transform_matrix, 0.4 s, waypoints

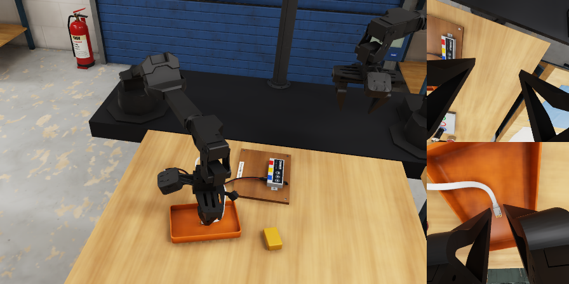R 536 -138 20, 5 -9 -99, 95 32 2, 19. L 274 185 203, -3 -1 -100, -5 100 -1, 66. Camera 1111 -23 707, -78 -13 -62, -18 98 2
right matrix: -0.315 0.948 0.050 0.536 0.944 0.318 -0.087 -0.138 -0.099 0.020 -0.995 0.020; gripper: 0.019
left matrix: -0.998 -0.046 -0.031 0.274 -0.045 0.999 -0.014 0.185 0.032 -0.013 -0.999 0.203; gripper: 0.066

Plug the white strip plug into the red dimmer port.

right matrix: -0.315 0.948 0.050 0.536 0.944 0.318 -0.087 -0.138 -0.099 0.020 -0.995 0.016
left matrix: -0.999 -0.042 -0.029 0.274 -0.042 0.999 -0.016 0.185 0.029 -0.015 -0.999 0.203
